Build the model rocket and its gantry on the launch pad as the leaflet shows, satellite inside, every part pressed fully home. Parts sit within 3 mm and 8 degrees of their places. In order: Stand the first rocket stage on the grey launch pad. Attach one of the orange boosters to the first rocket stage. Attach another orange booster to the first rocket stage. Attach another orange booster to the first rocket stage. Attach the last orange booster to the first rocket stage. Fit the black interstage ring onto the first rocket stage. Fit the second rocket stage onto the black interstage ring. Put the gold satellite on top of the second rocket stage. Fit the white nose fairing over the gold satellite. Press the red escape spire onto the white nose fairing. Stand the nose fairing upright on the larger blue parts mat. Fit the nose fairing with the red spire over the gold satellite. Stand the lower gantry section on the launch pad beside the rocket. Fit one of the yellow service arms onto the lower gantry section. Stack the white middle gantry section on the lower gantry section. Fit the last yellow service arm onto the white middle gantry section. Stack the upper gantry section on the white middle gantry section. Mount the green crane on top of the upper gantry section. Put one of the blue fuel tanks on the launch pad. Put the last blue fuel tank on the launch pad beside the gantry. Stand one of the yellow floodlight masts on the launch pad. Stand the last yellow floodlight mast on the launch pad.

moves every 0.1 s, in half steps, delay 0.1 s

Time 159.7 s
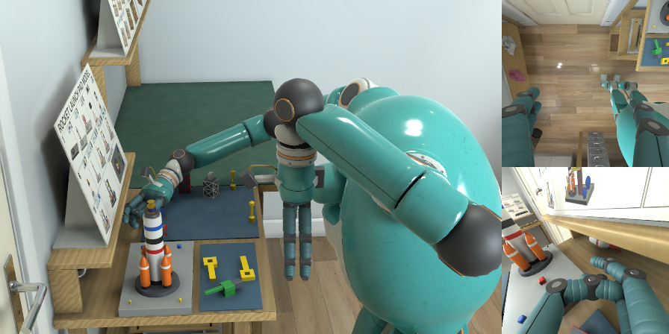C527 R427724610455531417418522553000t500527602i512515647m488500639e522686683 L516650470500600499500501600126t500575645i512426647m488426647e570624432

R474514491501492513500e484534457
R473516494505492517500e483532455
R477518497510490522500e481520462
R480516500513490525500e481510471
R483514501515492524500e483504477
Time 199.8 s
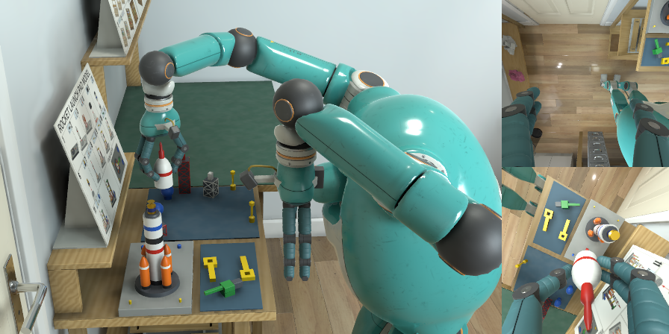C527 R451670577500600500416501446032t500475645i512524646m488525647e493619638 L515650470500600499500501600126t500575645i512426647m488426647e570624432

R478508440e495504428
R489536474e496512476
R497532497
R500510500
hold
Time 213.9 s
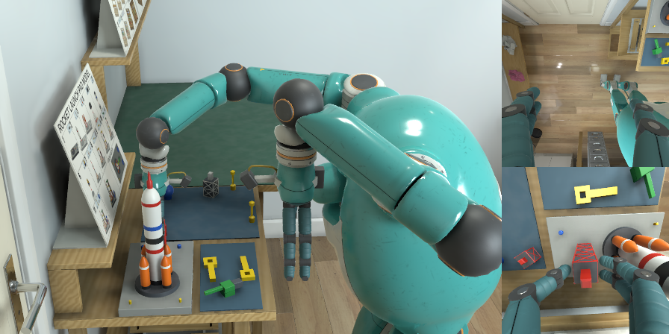C527 R445712588499600498505498400041t500470645i512529647m488528647e491644649 L516650470500600499500501600126t500575645i512426647m488426647e570624432

R510448498500506500500e503464503
R540444491500530500500
R573460483499556498500
R590500481499572498500
R592536480499580498500
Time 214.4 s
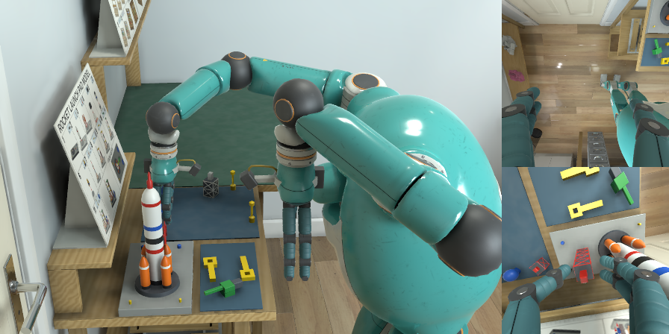C527 R454702586498600498484498401042t500470645i512529647m488529647e492637652 L516650470500600499500501600126t500575645i512426647m488426647e570624432

R592556480498582496500e501510506
R589558479499584498500
R590558476499584498500
R590558476499582498500
R589560474499580498500
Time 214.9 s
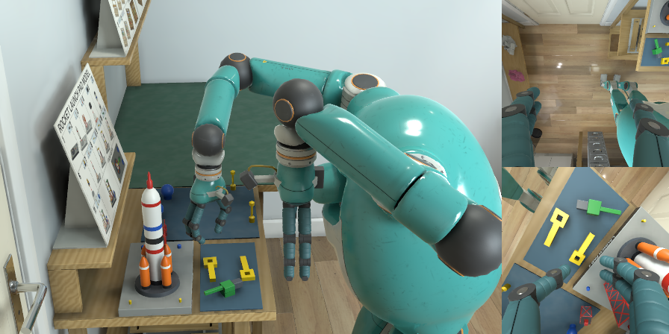C527 R478715581498600499421498439042t500470645i512529647m488529647e492640653 L516650470500600499500501600126t500575645i512426647m488426647e570624432

R585562474499574498500
R566558480499548498500
R543550488500520500500e495530478
R522530495500506500500
hold
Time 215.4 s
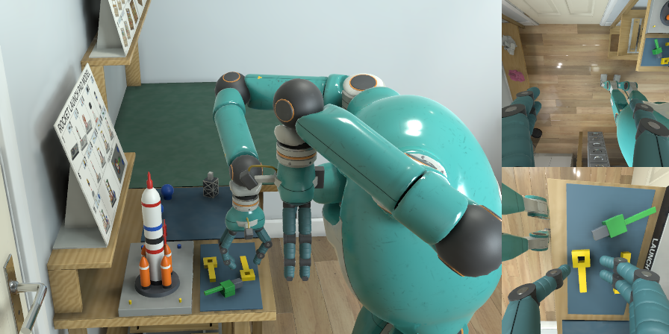C527 R498730576498600501401498486042t500470645i512529647m488529647e490650646 L516650470500600499500501600126t500575645i512426647m488426647e570624432

hold
hold
hold
hold
R500506500498500501500
R500512500
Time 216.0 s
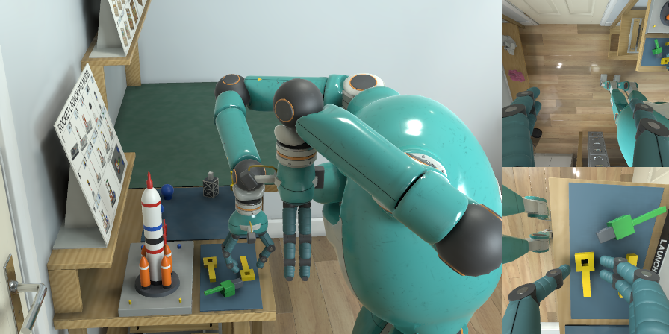C527 R498731575498600500401498486042t500470645i512529647m488529647e490650646 L516650470500600499500501600126t500575645i512426647m488426647e570624432

R500518500500498500500
R500522500
R500522500
R500516500
R500508500
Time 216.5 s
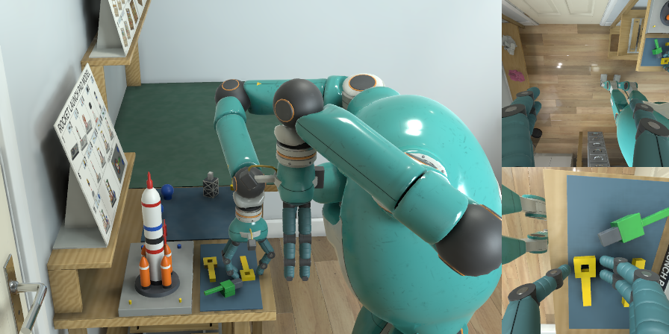C527 R498736575498600500401498486042t500470645i512529647m488529647e490654646 L516650470500600499500501600126t500575645i512426647m488426647e570624432

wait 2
Rt500508500i500495500m500494500
Rt500509500
Rt500504500i500495500
Rt500499500i500495500m500494500
Ri500495500m500495500
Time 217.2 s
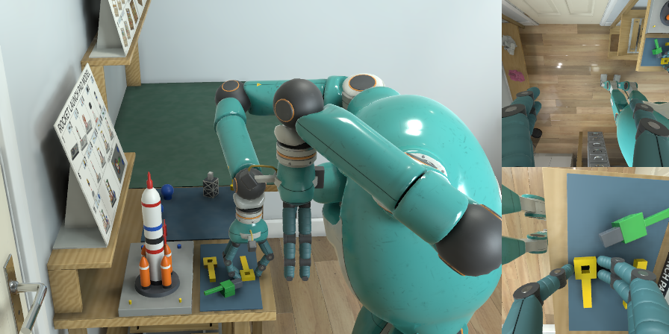C527 R499737575498600500401498486033t500475646i512525647m488525647e490654646 L516650470500600499500501600126t500575645i512426647m488426647e570624432

Rt500504499i500499499m500497499
Rt500509498i500497499m500495498
Rt500514496i500494498m500492497
hold
Ri500493498m500492498
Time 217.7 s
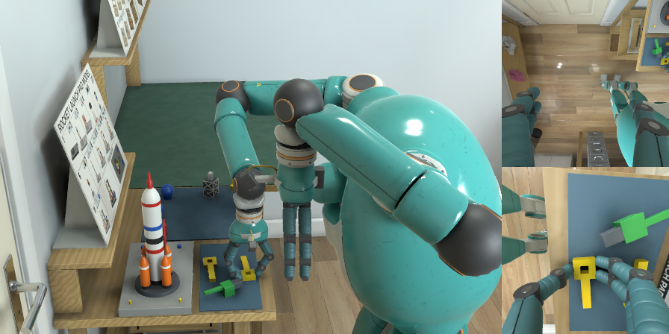C527 R499737575498600500401498486028t500476645i512521646m488521646e490654646 L516650470500600499500501600126t500575645i512426647m488426647e570624432

hold
hold
R494476501t500511497
R486452502500496500500
R473436507500474500500
R459432511500450500500
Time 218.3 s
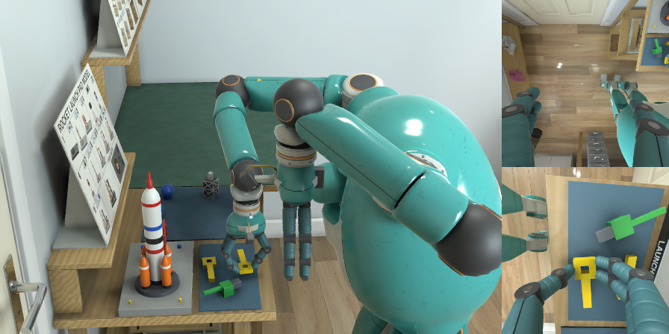C527 R496730576498600500402498482027t500477645i512521646m488521646e490651647 L515650470500600499500501600126t500575645i512426647m488426647e570624432

R457440512500436500500
R459452511500428500500e507462517
R459460511500424500500e506470515
R458462509500424500500e506478513
R458462509500424500500e507482510
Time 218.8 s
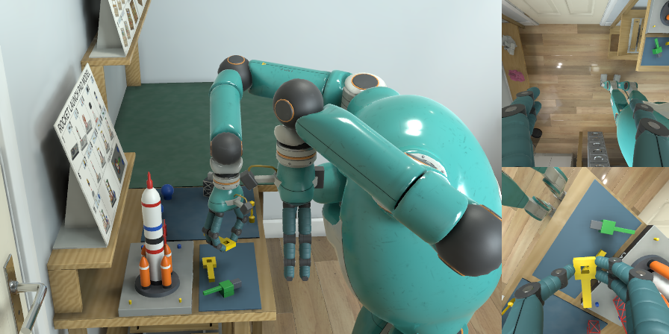C527 R485716579499600498431498428027t500477645i512521646m488521646e492640652 L515650470500600499500501600126t500575645i512426647m488426647e570624432

R457462512500426500500
R457462512500424500500
R459464511500424500500
R458462509501424502500
R457462512501424502500
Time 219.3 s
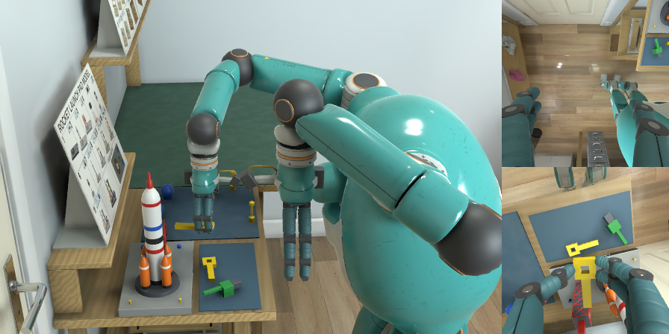C527 R474706581501600497494497400027t500477645i512521646m488521646e493637654 L515650470500600499500501600126t500575645i512426647m488426647e570624432

R459462511500424500500e501486497
R457462512500424500500
R459462511501424502500
R459462511501424502500
R459464511501424502500
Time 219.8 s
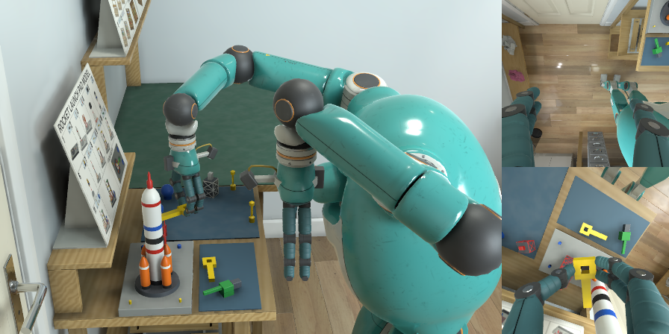C527 R463696584502600498560497420027t500477645i512521646m488521646e493634653 L515650470500600499500501600126t500575645i512426647m488426647e570624432

R456464510501424502500
R455468511501424502500e494490481
R453480512500424500500e494494481
R454510514503428501500e492512482
R459538511501434502500e491526484
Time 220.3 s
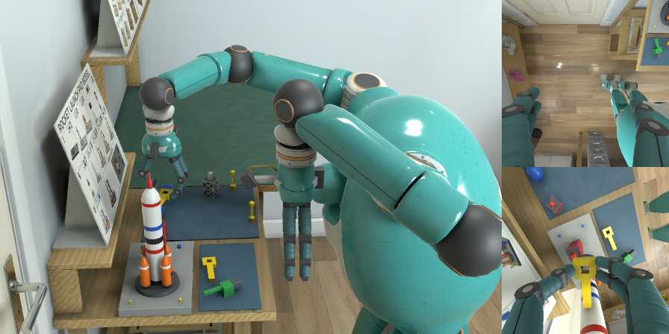C527 R450688587503600500597497478027t500477645i512521646m488521646e492633649 L516650470500600499500501600126t500575645i512426647m488426647e570624432

R475554507501458502500
R488554503501482502500
R498530501
hold
hold
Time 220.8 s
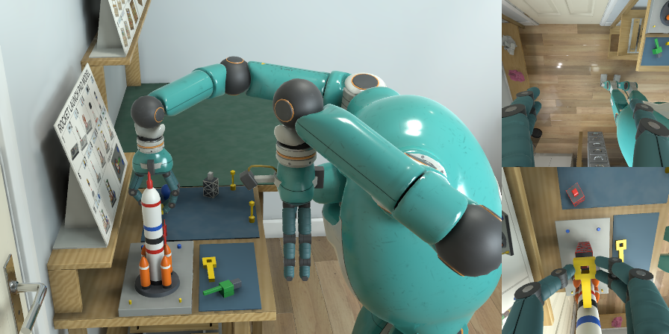C527 R446699589502600501600498504027t500477645i512521646m488521646e490639647 L515650470500600499500501600126t500575645i512426647m488426647e570624432

hold
R499506498497500499500
R498510496
R498512496497500499500
R499510498
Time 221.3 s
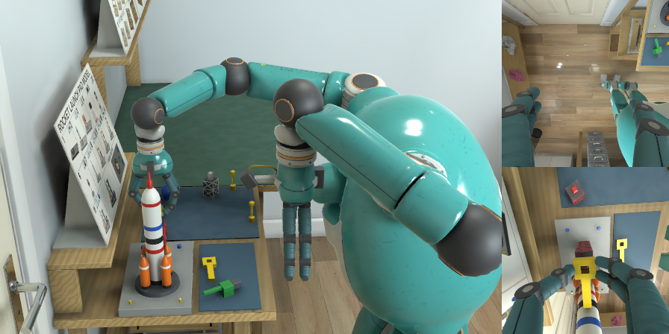C527 R445700588502600500600498504027t500477645i512521646m488521646e490640647 L515650470500600499500501600126t500575645i512426647m488426647e570624432

R500512500
R500514500
hold
hold
R500500500
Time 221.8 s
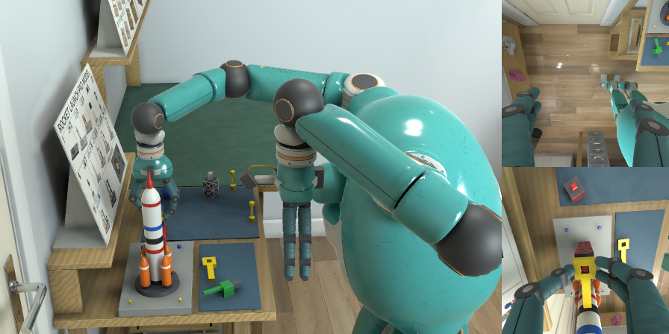C527 R445703588503600499600497504027t500477645i512521646m488521646e490642647 L515650470500600499500501600126t500575645i512426647m488426647e570624432

hold
R500502500
R500508500
R500516500
R500520500
R500518500
R500512500
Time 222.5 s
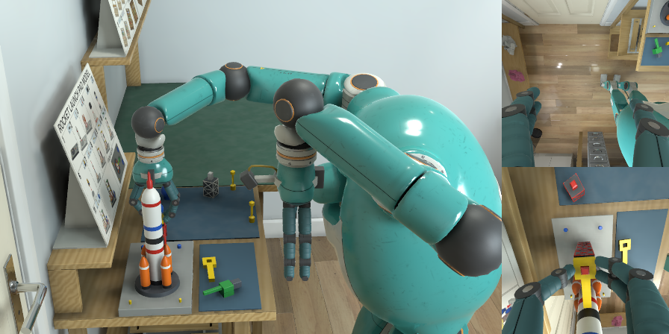C527 R445706588503600499600497504027t500477645i512521646m488521646e490644647 L516650470500600499500501600126t500575645i512426647m488426647e570624432

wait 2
Rt500505499i500496499m500496499
Rt500501500i500499500m500499500
Rt500498500i500502500m500502500
Rt500497500i500503500m500503500
Rt500496500i500504500m500504500
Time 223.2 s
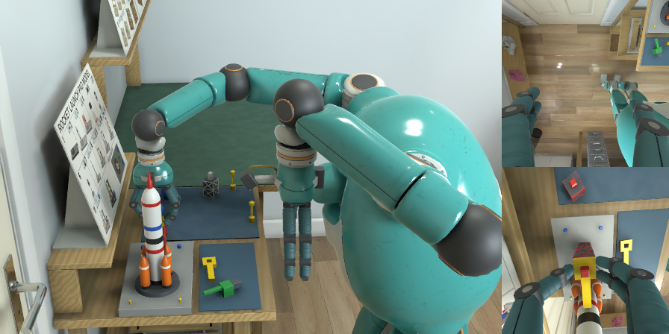C527 R445707588503600499600497504030t500475645i512523646m488523647e490644647 L516650470500600499500501600126t500575645i512426647m488426647e570624432

Rt500495500i500505500m500506500
Ri500505500
hold
hold
hold
hold
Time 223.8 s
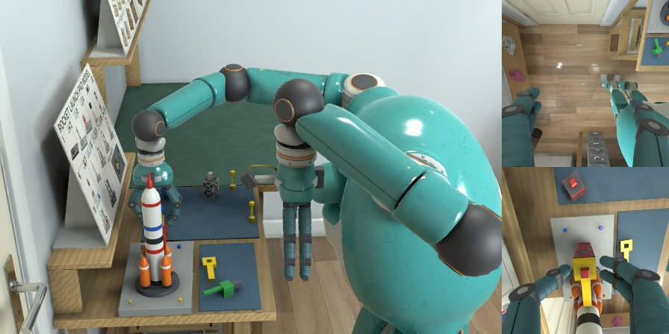C527 R445707588503600499600497504042t500470645i512529646m488529647e490644647 L516650470500600499500501600126t500575645i512426647m488426647e570624432

hold
R504478514t500495500i500506500m500505500
R510458533
R522464571500506500500e528472569
R535490605500514500500e542480597
R541506624500518500500t500499500
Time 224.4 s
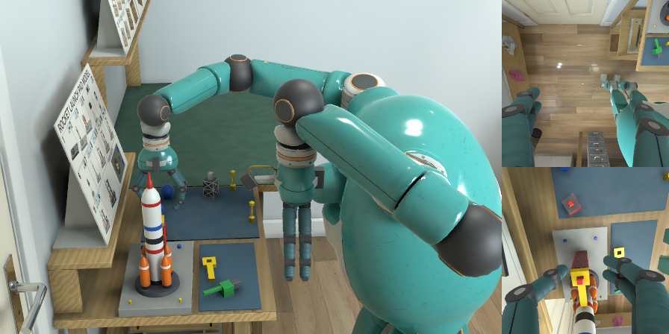C527 R449701599502600499600498500051t500465645i512534646m488533647e493641655 L516650470500600499500501600126t500575645i512426647m488426647e570624432

R541516626500520500500m500501500
R539518625500522500500
R541520624502524499500
R541518624502524499500e579488577
R541518626502524499500e582484569
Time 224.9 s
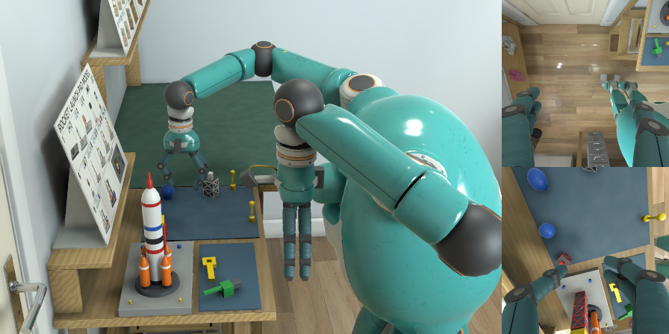C527 R459706633501600499598499480052t500465645i512535646m488534647e510640683 L516650470500600499500501600126t500575645i512426647m488426647e570624432

R541518624502522499500e583486560
R541520626502522499500
R539520625501520502500
R537524617501518502500
R531528591
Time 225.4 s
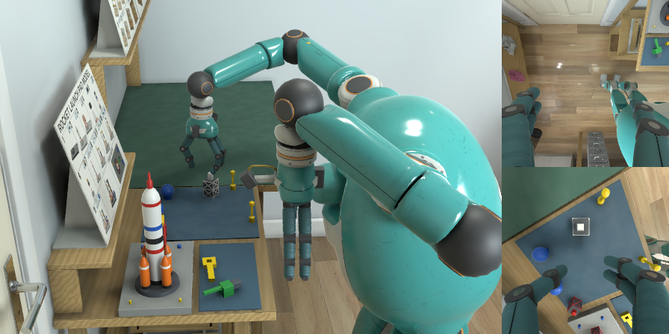C527 R470711666500600499592500461052t500465645i512535646m488534647e533636699 L516650470500600499500501600126t500575645i512426647m488426647e570624432

R518528557502504499500
R507520527
hold
hold
hold
hold
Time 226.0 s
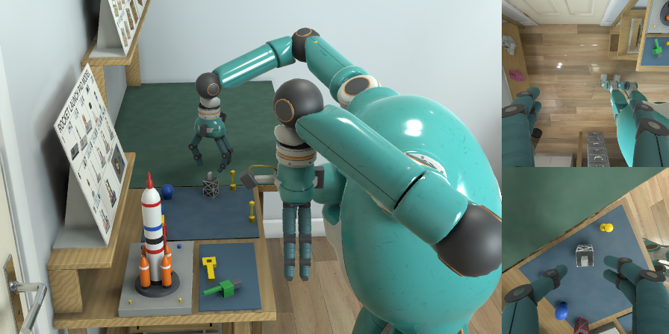C527 R473716677501600500590500457052t500465645i512535646m488534647e541636702 L516650470500600499500501600126t500575645i512426647m488426647e570624432

R497520499t500504500i500496500m500496500
R497542497498500501500t500512500i500489500m500488500
R499558498t500512500i500489500
R500558500t500511500i500489500m500489500
R500546500t500504499i500497500m500497499
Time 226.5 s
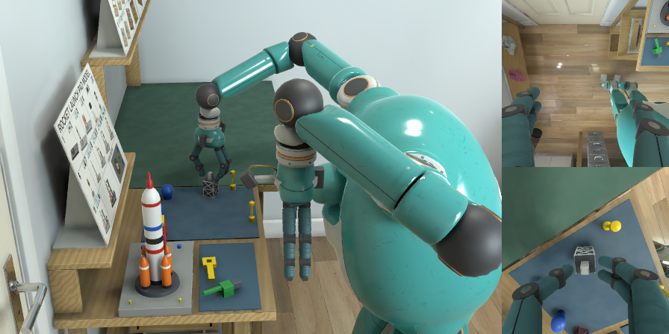C527 R473725677500600499590499457032t500475645i512525646m488524647e539639702 L515650470500600499500501600126t500575645i512426647m488426647e570624432

R500528500t500511496i500492498m500492497
R502514499t500511496m500492497
Rt500513496i500491498m500490498
Ri500491498m500490498
Rt500514496i500490498m500489498
Rt500514495i500490497m500489497
R501506502t500515495i500489497m500488497
hold
R502500499t500517494i500488496m500487496
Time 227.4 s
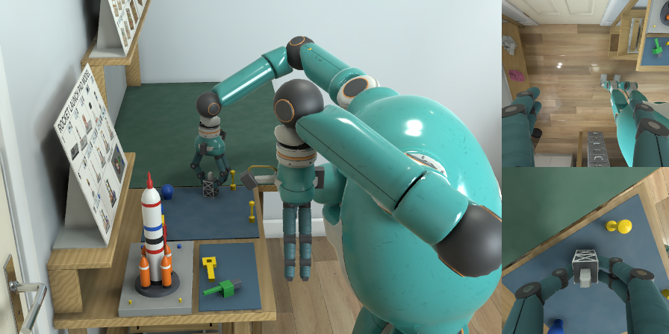C527 R473729677500600499590500457026t500478645i512522646m488522646e537641702 L516650470500600499500501600126t500575645i512426647m488426647e570624432

R500478496e502486499
R494450487500498500500t500519493i500487496m500486496e501478497
R485422461500494500500i500486496m500485496e492474492
R479414431499490498500t500520492i500485495m500484495
R469426404500484500500t500520492i500484495
